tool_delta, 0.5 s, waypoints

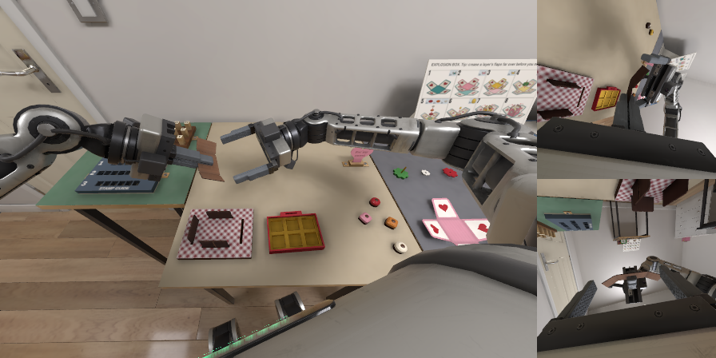R -82 280 298, -93 15 -34, 36 14 -92, 109. L -132 267 270, 77 57 28, 56 -82 15, 1. Base. Head -20 50. Camera 1266, 0 77 64, 100 0 0

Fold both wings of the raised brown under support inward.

R505508554504493513500 L500500500500500500499 B500500500 E501500
